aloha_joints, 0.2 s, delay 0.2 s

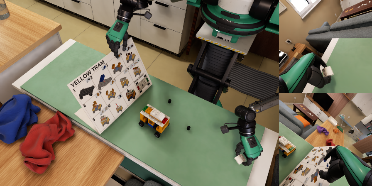R joints 41 61 -16 111 58 -89 26, 501 -337 334, 0 0 -100, 100 0 0, 23, tips 15 20 124, 15 73 126, 7 44 74, -10 40 66, -21 39 60. L joints 53 45 -67 87 26 -85 97, 550 311 75, 1 -1 -100, -57 -82 0, 15, tips 15 -26 124, 16 -66 125, 6 -45 63, -10 -43 56, -22 -42 51. Torso joints 339. Base. Camera 1111 146 1017, -53 -33 -78, -53 85 0
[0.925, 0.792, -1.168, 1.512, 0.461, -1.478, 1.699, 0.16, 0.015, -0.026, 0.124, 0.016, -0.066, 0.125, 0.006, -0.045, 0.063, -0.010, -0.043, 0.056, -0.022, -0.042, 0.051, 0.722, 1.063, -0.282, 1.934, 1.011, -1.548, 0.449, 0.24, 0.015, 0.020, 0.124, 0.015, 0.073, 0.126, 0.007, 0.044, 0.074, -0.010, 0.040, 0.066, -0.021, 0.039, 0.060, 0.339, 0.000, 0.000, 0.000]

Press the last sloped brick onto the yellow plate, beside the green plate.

[0.996, 0.692, -1.196, 1.602, 0.467, -1.557, 1.623, 0.00, 0.017, -0.048, 0.117, 0.019, -0.044, 0.117, 0.006, -0.045, 0.063, -0.011, -0.043, 0.055, -0.022, -0.042, 0.051, 0.720, 1.063, -0.282, 1.934, 1.010, -1.547, 0.450, 0.24, 0.015, 0.020, 0.124, 0.015, 0.073, 0.126, 0.007, 0.044, 0.074, -0.010, 0.040, 0.066, -0.022, 0.039, 0.059, 0.339, 0.000, 0.000, 0.000]
